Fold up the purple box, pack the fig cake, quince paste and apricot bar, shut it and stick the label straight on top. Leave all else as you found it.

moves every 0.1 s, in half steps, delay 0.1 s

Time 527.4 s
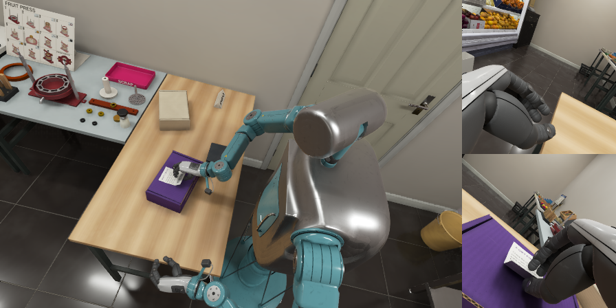C551 R484745406463592512412461529018t516529624i521561625m505563624e561697454 L481733312456546577587500550013t515467624i521440625m505440625e569695234

R492504503489500469500t500486499
R492504503489500469500m500502500
R492506503489500469500t500498500
R494506501489500467500t499501501
R494506501491500469500t499504501e472480495
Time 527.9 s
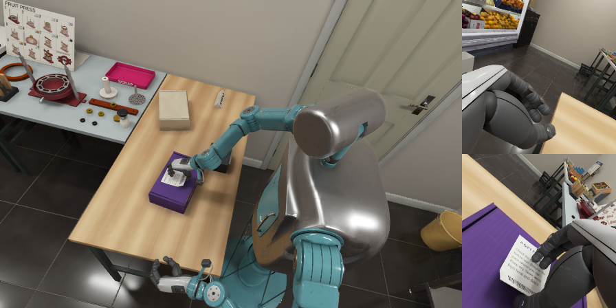C551 R482747407492600503405491531050t515509623i521574626m505574625e556692454 L481733312456546577587500550013t515467624i521440625m505440625e569695234

R496506502491500473500t500505501
R498508502492500477500t500501500i500498499
R500512500494500479500t500505500i500495499m500499500
R504512500497500486500t501510499i500493499m500497499
R506512499t501512499i500493499m500497500
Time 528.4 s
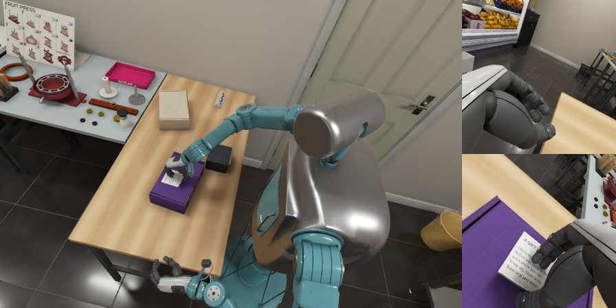C551 R481747407514599495406514531043t515513624i521571624m505573624e550688453 L481733312456546577587500550013t515467624i521440625m505440625e569695234

hold
Rt500506500i500495500m500497501
R504510500t500502500i500498501
Rt500499500i500501501m500500501
R506508501t500493501i500511502m499509502
